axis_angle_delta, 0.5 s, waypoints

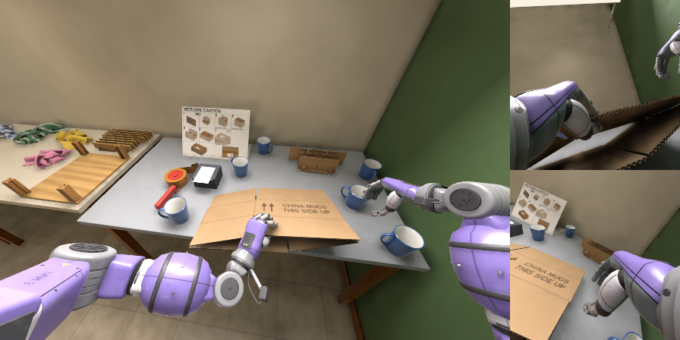R 464 -301 1013, 8 25 -96, 99 7 10, 44, tips 15 17 124, 21 76 126, 4 76 125, -12 77 121. L 398 -11 937, 67 -49 -56, -66 -5 -75, 0, tips 14 -35 123, 21 -48 124, 4 -51 124, -12 -53 120. Base. Head 7 41. Camera 97 11 1435, 75 10 -66, 13 -99 0

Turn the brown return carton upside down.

right position: -2.9 2.6 9.5; rotation: 0.72 -0.53 -0.45 5.2; thumb: 0.0 0.0 0.0; index: 0.0 0.0 0.0; middle: 0.0 0.0 0.0
left position: 3.7 -1.1 6.9; rotation: -0.06 0.99 -0.09 14.0; thumb: 0.7 -3.1 -1.5; index: -0.2 1.8 -1.0; middle: 0.1 0.9 -0.5; ring: 0.0 0.1 0.0
base: 0.0 0.0 0.0
